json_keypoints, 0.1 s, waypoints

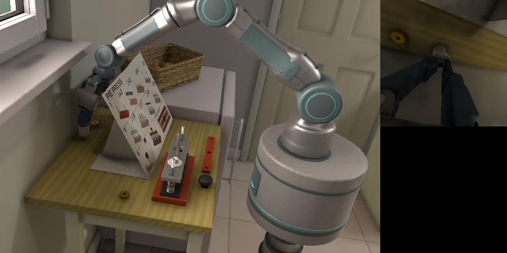R 775 -21 82, 34 13 -93, -2 99 13, 12. Base. Camera 348 1070 710, 5 -88 -47, -99 -11 11
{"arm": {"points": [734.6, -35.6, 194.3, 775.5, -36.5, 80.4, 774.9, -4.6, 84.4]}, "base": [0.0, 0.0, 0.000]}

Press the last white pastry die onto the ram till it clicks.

{"arm": {"points": [733.6, 58.9, 215.1, 777.5, 50.8, 102.9, 774.5, 78.6, 103.2]}, "base": [0.1, 0.0, 0.000]}
